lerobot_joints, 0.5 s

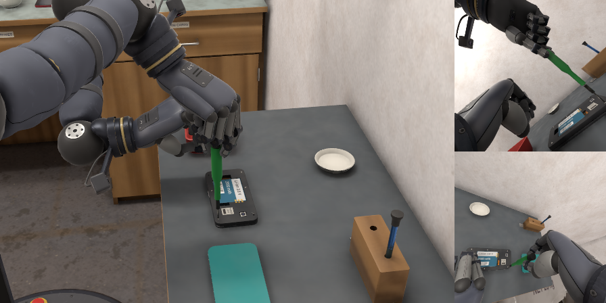R joints 40 44 -76 123 10 -91 91, 439 -163 1024, 2 -1 -100, 96 -29 3, 1, tips 16 37 124, 16 62 125, 7 45 63, -10 43 56, -22 42 51. L joints 14 -2 -84 64 -82 -92 103, 434 -49 961, 83 26 -49, -51 2 -86, 0, tips 21 -44 81, 17 -48 124, 6 -44 74, -10 -40 66, -23 -38 60. Torso joints 920. Base. Camera 509 -868 1489, -6 83 -56, 100 7 -1
{"right_j1.pos": 39.9, "right_j2.pos": 43.8, "right_j3.pos": -76.2, "right_j4.pos": 123.0, "right_j5.pos": 10.0, "right_j6.pos": -91.2, "right_j7.pos": 91.3, "right_grip.pos": 1, "right_thumb_x.pos": 16.2, "right_thumb_y.pos": 37.2, "right_thumb_z.pos": 124.1, "right_index_x.pos": 15.7, "right_index_y.pos": 61.6, "right_index_z.pos": 124.8, "right_middle_x.pos": 6.7, "right_middle_y.pos": 44.7, "right_middle_z.pos": 63.1, "right_ring_x.pos": -9.8, "right_ring_y.pos": 43.0, "right_ring_z.pos": 56.1, "right_little_x.pos": -21.8, "right_little_y.pos": 41.5, "right_little_z.pos": 50.9, "left_j1.pos": 14.3, "left_j2.pos": -2.2, "left_j3.pos": -84.0, "left_j4.pos": 63.9, "left_j5.pos": -81.8, "left_j6.pos": -92.1, "left_j7.pos": 103.0, "left_grip.pos": 0, "left_thumb_x.pos": 21.1, "left_thumb_y.pos": -44.0, "left_thumb_z.pos": 80.6, "left_index_x.pos": 17.2, "left_index_y.pos": -47.9, "left_index_z.pos": 124.4, "left_middle_x.pos": 6.1, "left_middle_y.pos": -43.7, "left_middle_z.pos": 74.1, "left_ring_x.pos": -10.2, "left_ring_y.pos": -40.4, "left_ring_z.pos": 66.4, "left_little_x.pos": -22.6, "left_little_y.pos": -38.3, "left_little_z.pos": 60.1, "t1.pos": 919.5, "forward.pos": 0.0, "left.pos": 0.0, "turn_left.pos": 0.0}

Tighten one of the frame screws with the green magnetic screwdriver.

{"right_j1.pos": 42.3, "right_j2.pos": 48.9, "right_j3.pos": -78.1, "right_j4.pos": 124.4, "right_j5.pos": 13.4, "right_j6.pos": -80.2, "right_j7.pos": 82.1, "right_grip.pos": 0, "right_thumb_x.pos": 19.1, "right_thumb_y.pos": 57.0, "right_thumb_z.pos": 116.2, "right_index_x.pos": 18.5, "right_index_y.pos": 43.9, "right_index_z.pos": 118.2, "right_middle_x.pos": 6.7, "right_middle_y.pos": 44.8, "right_middle_z.pos": 63.1, "right_ring_x.pos": -10.0, "right_ring_y.pos": 42.4, "right_ring_z.pos": 55.7, "right_little_x.pos": -21.2, "right_little_y.pos": 40.8, "right_little_z.pos": 51.5, "left_j1.pos": 14.3, "left_j2.pos": -2.5, "left_j3.pos": -84.1, "left_j4.pos": 63.3, "left_j5.pos": -81.8, "left_j6.pos": -92.1, "left_j7.pos": 103.3, "left_grip.pos": 0, "left_thumb_x.pos": 21.1, "left_thumb_y.pos": -43.9, "left_thumb_z.pos": 80.6, "left_index_x.pos": 16.8, "left_index_y.pos": -47.8, "left_index_z.pos": 125.0, "left_middle_x.pos": 5.9, "left_middle_y.pos": -43.9, "left_middle_z.pos": 74.8, "left_ring_x.pos": -9.9, "left_ring_y.pos": -40.3, "left_ring_z.pos": 66.1, "left_little_x.pos": -22.6, "left_little_y.pos": -38.4, "left_little_z.pos": 60.0, "t1.pos": 921.4, "forward.pos": 0.2, "left.pos": -0.1, "turn_left.pos": 0.0}
